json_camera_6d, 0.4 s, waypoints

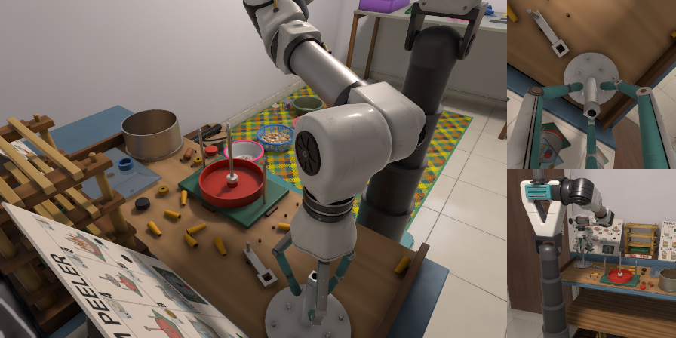R 93 207 508, 2 80 60, 84 32 -45, 37, tips 0 -25 200, 22 12 200, -21 12 199. Base. Camera 567, -2 -80 -60
{"arm": {"position": [0.093, 0.207, 0.508], "rotation": [0.547, -0.514, 0.661, 0.837, 0.317, -0.446], "gripper": 0.037, "thumb": [0.000, -0.025, 0.200], "index": [0.022, 0.012, 0.200], "middle": [-0.021, 0.012, 0.199]}, "base": [0.000, 0.000, 0.000]}

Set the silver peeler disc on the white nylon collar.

{"arm": {"position": [0.093, 0.241, 0.534], "rotation": [0.547, -0.509, 0.664, 0.837, 0.317, -0.446], "gripper": 0.033, "thumb": [0.000, -0.022, 0.200], "index": [0.019, 0.011, 0.200], "middle": [-0.019, 0.011, 0.199]}, "base": [0.000, 0.000, 0.000]}
